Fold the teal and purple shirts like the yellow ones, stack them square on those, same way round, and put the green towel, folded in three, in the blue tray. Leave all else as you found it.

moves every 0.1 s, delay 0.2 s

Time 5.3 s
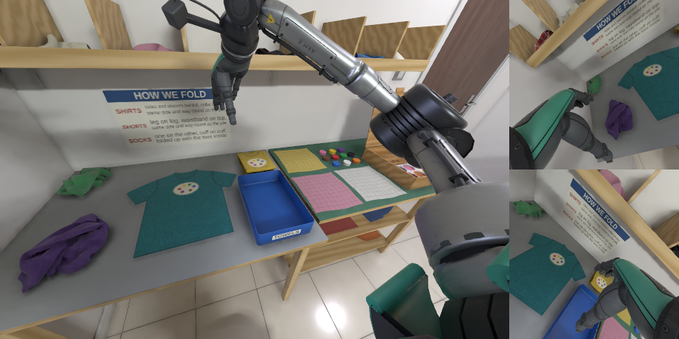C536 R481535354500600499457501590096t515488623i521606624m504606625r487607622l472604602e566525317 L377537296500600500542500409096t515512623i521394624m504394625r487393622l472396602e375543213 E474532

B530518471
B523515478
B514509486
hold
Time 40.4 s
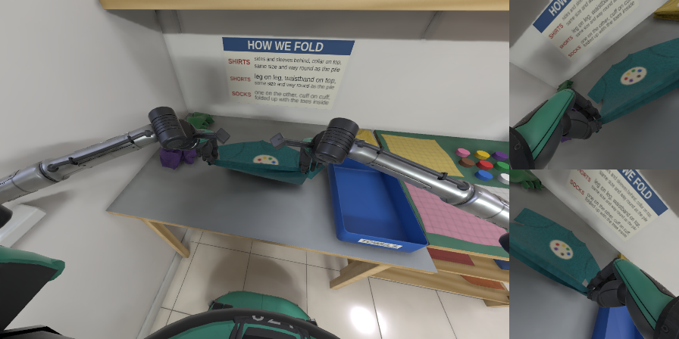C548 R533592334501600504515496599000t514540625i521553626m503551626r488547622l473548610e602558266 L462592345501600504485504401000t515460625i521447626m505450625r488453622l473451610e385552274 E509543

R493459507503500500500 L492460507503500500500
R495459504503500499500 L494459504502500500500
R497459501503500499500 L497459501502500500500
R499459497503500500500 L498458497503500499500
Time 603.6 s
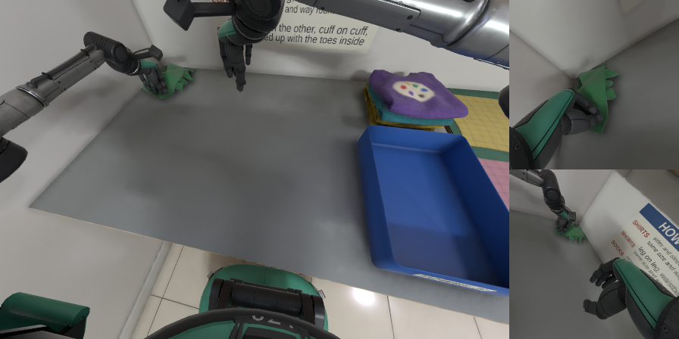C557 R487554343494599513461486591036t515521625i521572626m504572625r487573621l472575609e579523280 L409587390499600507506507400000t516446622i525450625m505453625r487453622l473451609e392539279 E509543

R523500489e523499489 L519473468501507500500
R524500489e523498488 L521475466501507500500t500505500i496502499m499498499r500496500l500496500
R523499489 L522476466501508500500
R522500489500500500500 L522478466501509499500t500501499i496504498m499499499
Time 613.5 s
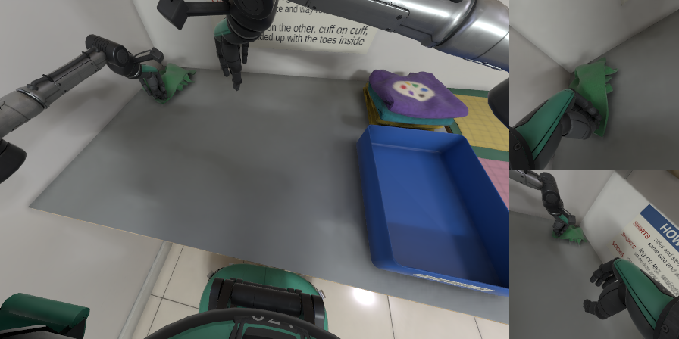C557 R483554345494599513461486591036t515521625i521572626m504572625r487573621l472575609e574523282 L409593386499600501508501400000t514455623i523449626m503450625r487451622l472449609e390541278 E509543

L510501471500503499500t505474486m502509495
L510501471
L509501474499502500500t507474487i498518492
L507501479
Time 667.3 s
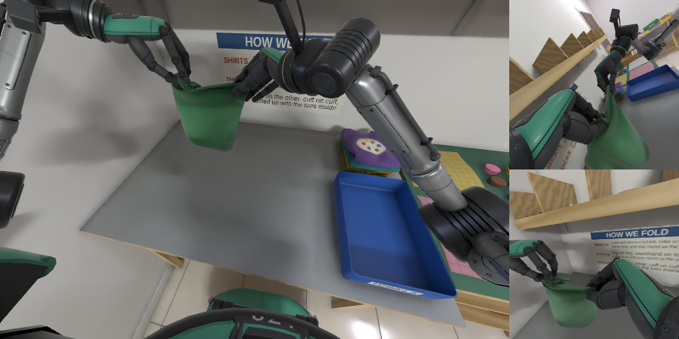C549 R489540339426564523515483597000t517538625i522553626m503550625r487547622l473548610e583566274 L458536346542590508411543483003t520468625i522448626m503452626r487453621l473451609e391553280 E509543

R503499500t503535483
hold
hold
hold
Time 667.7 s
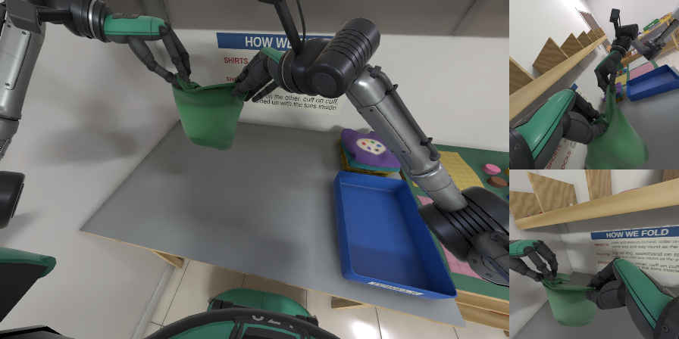C549 R489540339426564523515483597000t516538625i521553626m503549625r487547622l473548610e583566274 L458536346542590508411543483003t520468625i522448626m503452626r487453621l473451609e391553280 E509543

hold
hold
hold
hold
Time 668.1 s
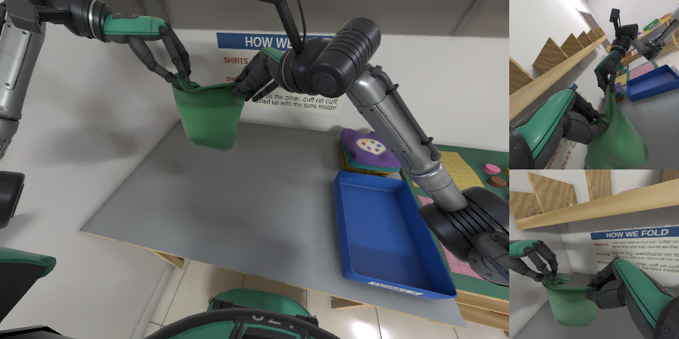C549 R489540339426564523515482597000t516539625i521553627m503549625r487547622l473548610e583566274 L458536346542590508411543483003t520468625i522448626m503452626r487453621l473451609e391553280 E509543

hold
hold
hold
hold
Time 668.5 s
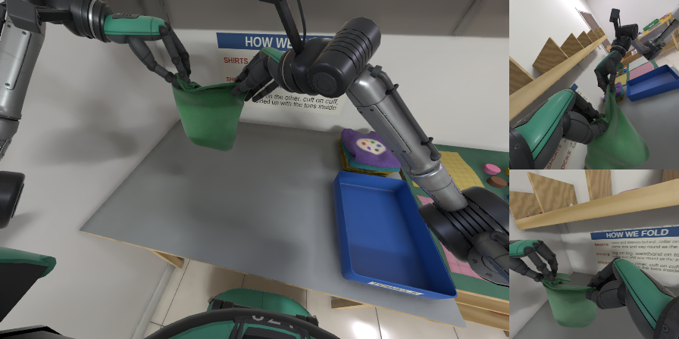C549 R489540339426564523515482597000t516539625i521553627m503549625r487547622l473548610e583566274 L458536346542590508411543483003t520468625i522448626m503452626r487453621l473451609e391553280 E509543

hold
hold
hold
hold
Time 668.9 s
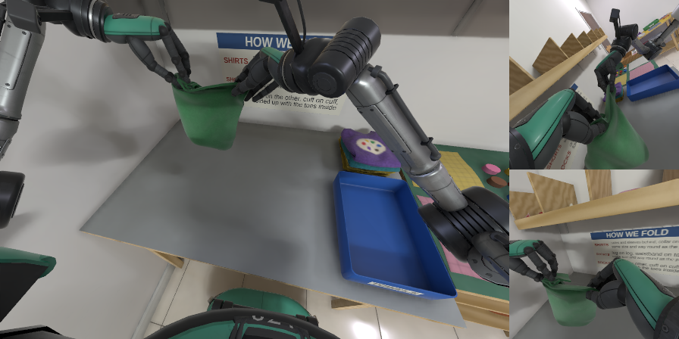C549 R489540339426564523515482597000t516539625i521553627m503549625r487547622l473548610e583566274 L458536346542590508411543483003t520468625i522448626m503452626r487453621l473451609e391553280 E509543

hold
hold
hold
hold
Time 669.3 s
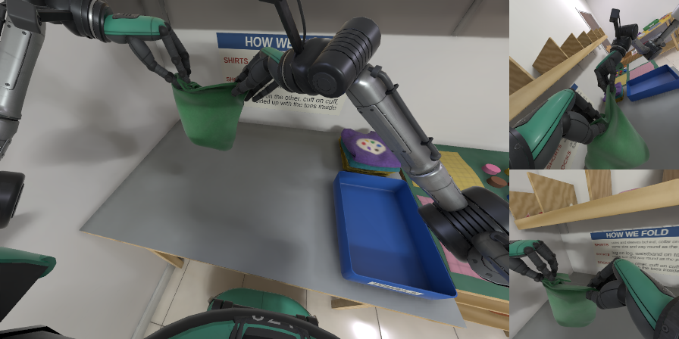C549 R489540339426564523515482597000t516539625i521553627m503549625r487547622l473548610e583566274 L458536346542590508411543483003t520468625i522448626m503452626r487453621l473451609e391553280 E509543

hold
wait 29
R502499500 L498498501t499467486i497520491m502509495r500499500l499499500
R503498500500500499500 L497497501500499501500t497481493i498507497m501497498r500491501l497490502
R503496500501501498500 L496496501t495505499i499485501m500477502r499476502l497477502
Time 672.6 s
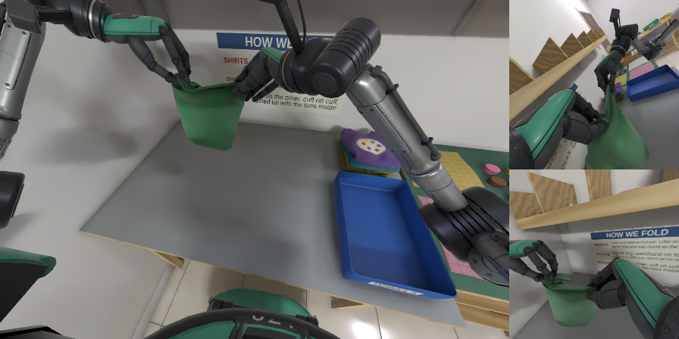C549 R489540339426564523515482597000t516539625i521553627m503549625r487547622l473548610e583566274 L458536346542590508411543483003t520468625i522448626m504452626r487453621l473451609e391552280 E509543

R503495500501501498500 L495496500500498500500t494520500i500476499m499474500r500470501l501471500
R502494499500500498500 L495495500t495525501i500478498m500474499
R502494499500500498500 L496495500500499500500t498517500i500483498m500486498r501489498
R502495500500500498500 L497494500500499500500t500505500i500494499m500494499r501496499l501495499
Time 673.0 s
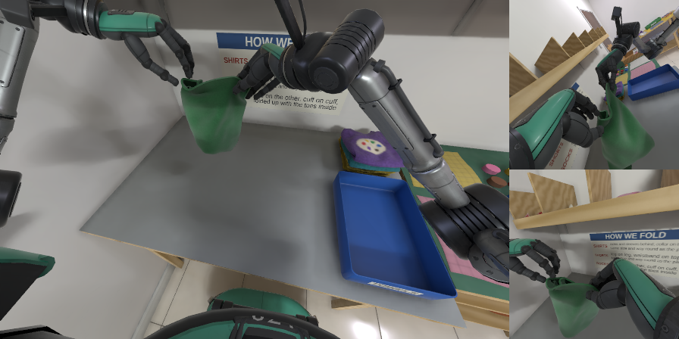C549 R490539339428566524515481597000t516539625i521553626m503549625r487547622l473548610e583564275 L456535347542590509412543481040t515481625i521426626m504426627r487425623l471423610e390552279 E509543

R502495500500501498500 L497495500m500500499
R501495500500501498500 L497496500500499500500
L498497500r500499500
R500499499500500499500 L499498500t500499500
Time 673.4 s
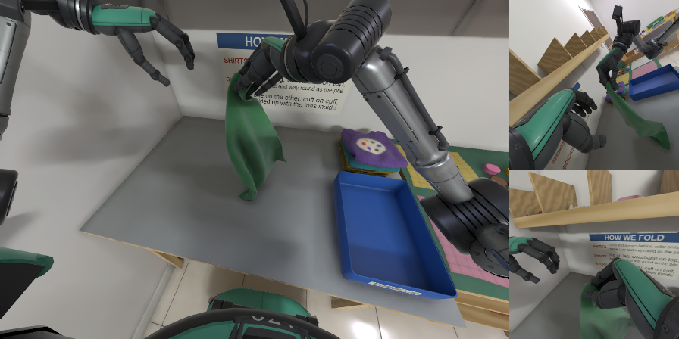C549 R490537339431568525516481597000t516539625i521553626m503549625r487547622l473548610e582562276 L455533347542590509412543480051t515487625i521420625m504421625r488421622l472418609e390551280 E509543

hold
hold
R500499500
hold
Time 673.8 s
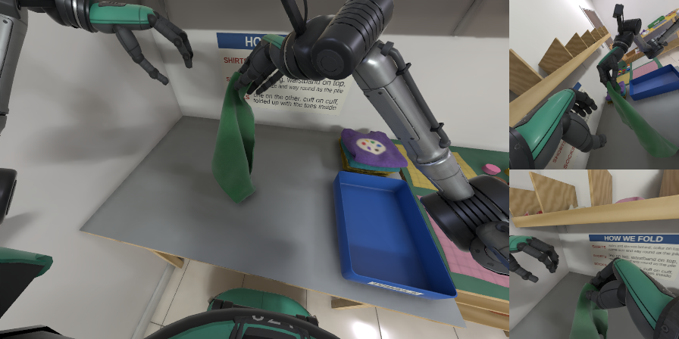C549 R490537339431568525516481597000t516539625i521553626m503549625r487547622l473548610e582562277 L455533347542590509412543480050t515486625i521420625m504421625r488420622l472418609e390551280 E509543

hold
hold
hold
hold
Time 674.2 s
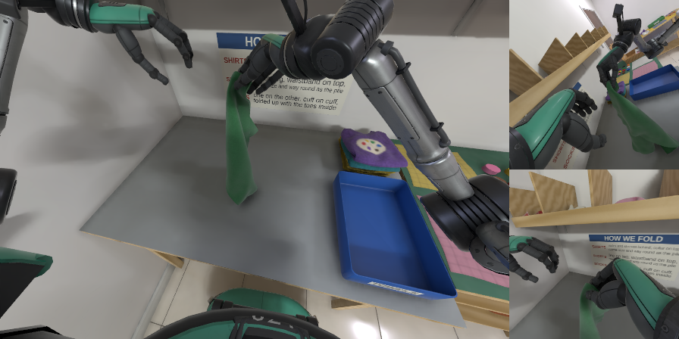C549 R490537339431568525516481597000t516539625i521553626m503549625r487547622l473548610e582562277 L455533347542590509412543480050t515486625i521420625m504421625r488420622l472418609e390551280 E509543

hold
hold
hold
hold
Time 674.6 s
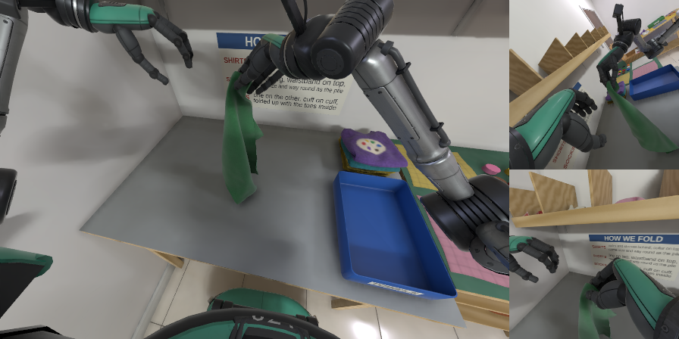C549 R490536339431568525516481597000t516539625i521553626m503549625r487547622l473548610e582562277 L455533347542590509412543480050t515486625i521420625m504421625r488420622l472418609e390551280 E509543

hold
hold
hold
hold
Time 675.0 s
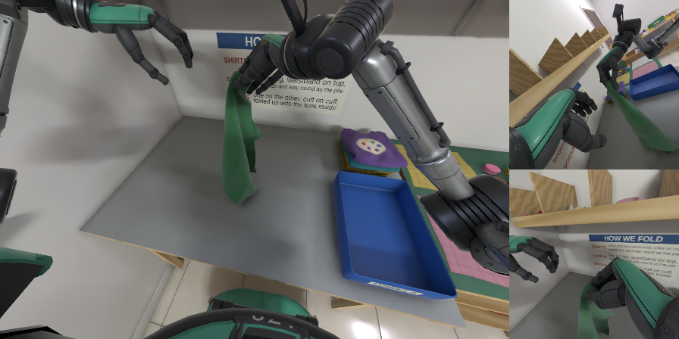C549 R490536339431568525516481597000t516539625i521553626m503549625r487547622l473548610e582562277 L455533347542590509412543480050t515486625i521420625m504421625r488420622l472418609e390551280 E509543

hold
R501494499501500497500 L495498500498497501500
R502489499502500494500 L489497501496494501500
R502482500503499491500 L481496501494491501500
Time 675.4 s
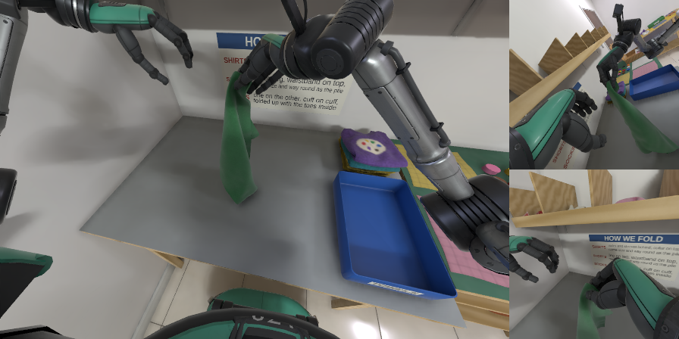C549 R491536339432569525515480597000t516539625i521553626m503549625r487547622l473548610e582561277 L454532347541591509412542478050t515486625i521420625m504421625r488420622l472418609e390550279 E509543

R502479500504499488500 L476495502493490501500
R502476500505499486500 L474495502492488501500
R503477500505500486500 L477495502491488500500
R502479500504500488500 L482498501490489499500
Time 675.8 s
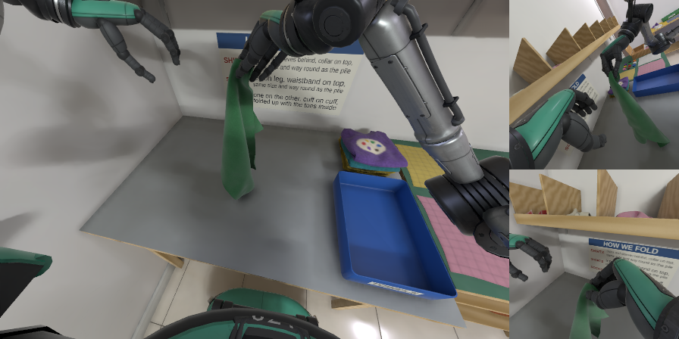C549 R492529339443577528511473596000t516539625i521553627m503549625r487547622l473548610e581552281 L445531348539592506415538463050t515486625i521420625m504421625r488420622l472418609e386548276 E509543

R502482499504500489500 L487499500490490498500
R502484499503500491500 L491503500489491497500
R503485500503500492500 L493506500489491496500
R502486500503500493500 L494509500489491495500
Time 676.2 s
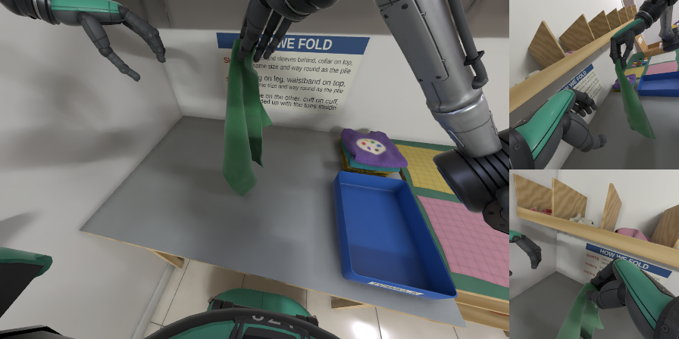C549 R493521339456584532506467594000t516539625i521553627m503549625r487547622l473548610e579543284 L440531348541591499423534446050t515486625i521420625m504421625r488420622l472418609e384546274 E509543

R501488500504500493500 L495511499489491495500
R501488499504500494500 L495511498489492495500
R501488499503501493500 L495512498489492495500e491497486
R502488500503501493500e499483501 L495513499489491494500
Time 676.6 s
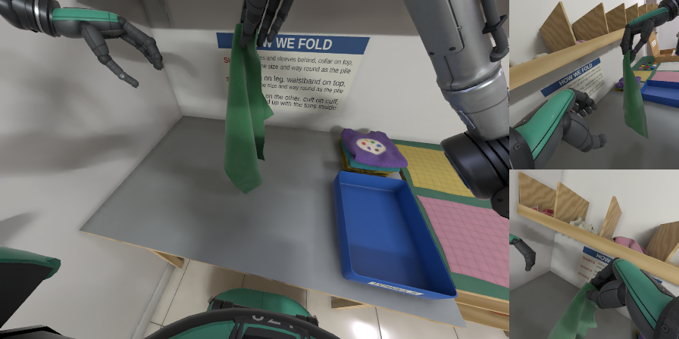C549 R494516339464586536502462592000t517539625i521554627m503549625r487547622l473548610e578538285 L438535347548587490433529432050t515486625i521420625m504421625r488420622l472418609e381546269 E509543

R501489500503500493500 L495513499489491495500
R501490500503500495500 L495509499491493496500
R501493499502500496500 L497507499493495497500
hold
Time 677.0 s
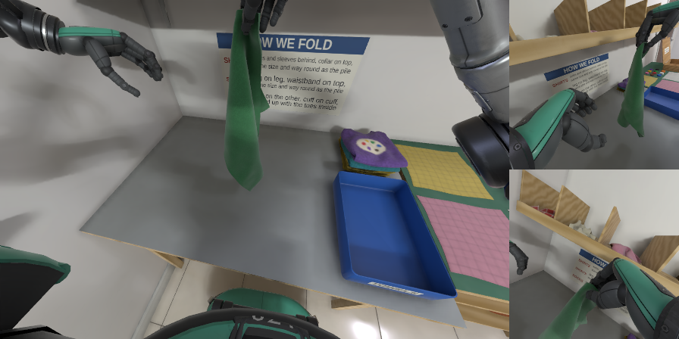C549 R495512340472587540499458591000t517539625i521554627m503549625r487547622l473548610e577532286 L436539346555582484443523421050t515486625i521420625m504421625r488420622l472418609e378545264 E509543

hold
hold
L500500499
hold
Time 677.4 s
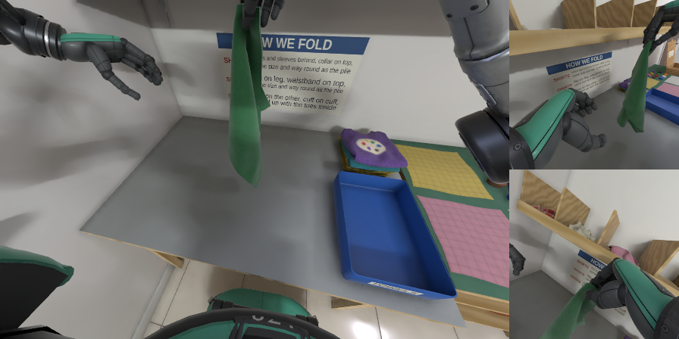C549 R495511340474587541498457590000t517539625i521554627m503549625r487547622l473548610e577531286 L436540346557580482446521419050t515486625i521420625m504421625r488420622l472418609e378544263 E509543

hold
hold
hold
hold
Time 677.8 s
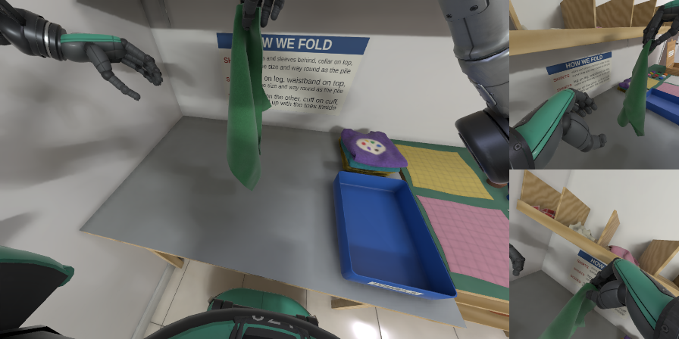C549 R495511340473587541498457590000t517539625i521554627m503549625r487547622l473548610e577531286 L435540346557580482445521419050t515486625i521420625m504421625r488420622l472418609e378544263 E509543

hold
hold
hold
hold
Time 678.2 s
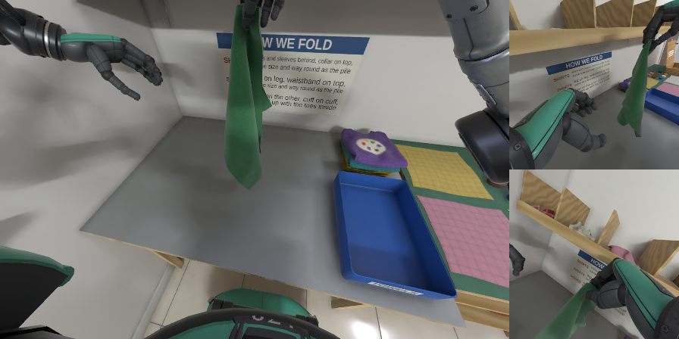C549 R495511340473587541498457590000t517539625i521554627m503549625r487547622l473548610e577531286 L435540346557580482445521419050t515486625i521420625m504421625r488420622l472418609e378544263 E509543

hold
hold
hold
hold
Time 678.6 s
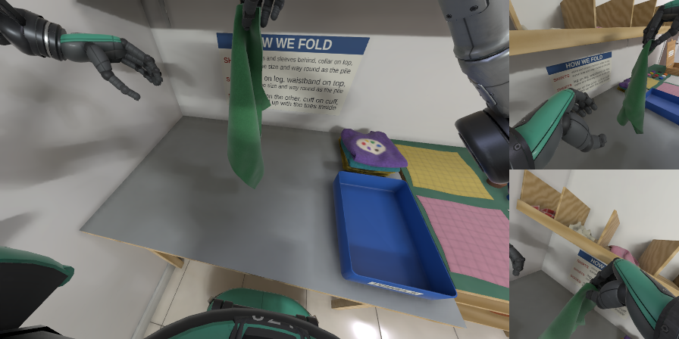C549 R495511340473587541498457590000t517539625i521554627m503549625r487547622l473548610e577531286 L435540346557580482445521419050t515486625i521420625m504421625r488420622l472418609e378544263 E509543

hold
hold
hold
hold
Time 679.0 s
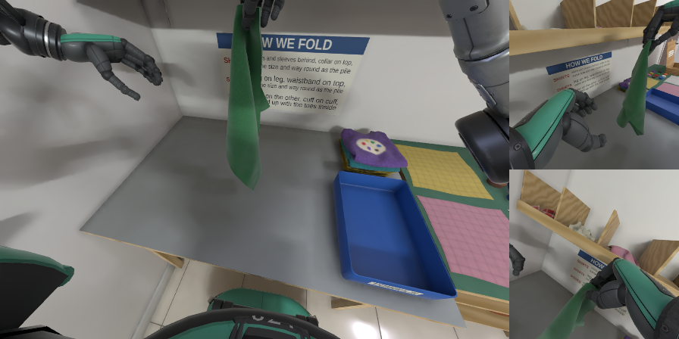C549 R495511340473587541498457590000t517539625i521554627m503549625r487547622l473548610e577531286 L435540346557580482445521419050t515486625i521420625m504421625r488420622l472418609e378544263 E509543

hold
hold
hold
hold
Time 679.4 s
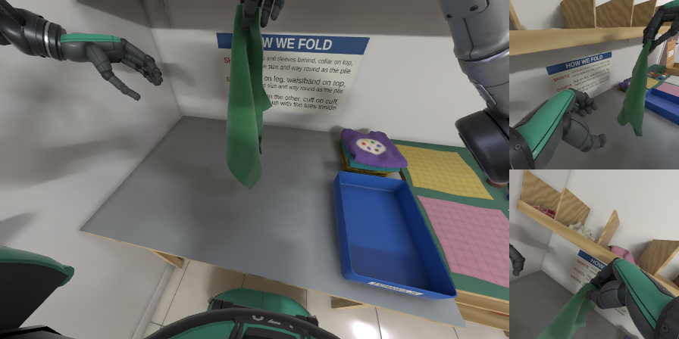C549 R495511340473587541498457590000t517539625i521554627m503549625r487547622l473548610e577531286 L435540346557580482445521419050t515486625i521420625m504421625r488420622l472418609e378544263 E509543

hold
hold
hold
hold
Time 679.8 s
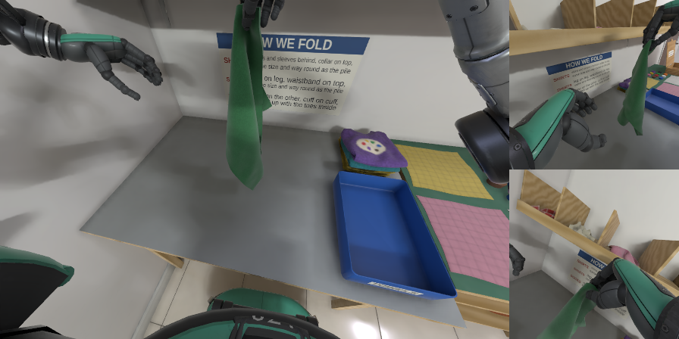C549 R495511340473587541498457590000t517539625i521554627m503549625r487547622l473548610e577531286 L435540346557580482445521419050t515486625i521420625m504421625r488420622l472418609e378544263 E509543

hold
hold
hold
hold
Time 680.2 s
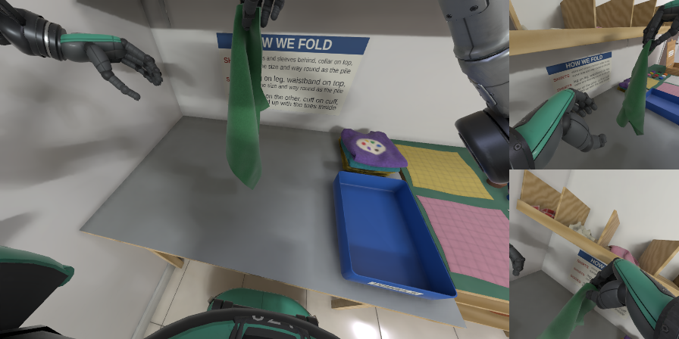C549 R495511340473587541498457590000t517539625i521554627m503549625r487547622l473548610e577531286 L435540346557580482445521419050t515486625i521420625m504421625r488420622l472418609e378544263 E509543

hold
hold
hold
hold
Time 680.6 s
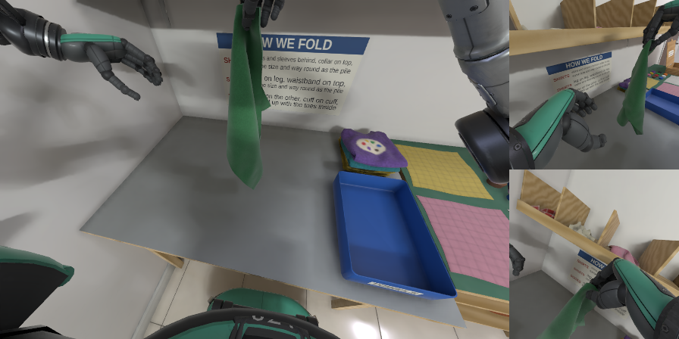C549 R495511340473587541498457590000t517539625i521554627m503549625r487547622l473548610e577531286 L435540346557580482445521419050t515486625i521420625m504421625r488420622l472418609e378544263 E509543

hold
hold
hold
hold
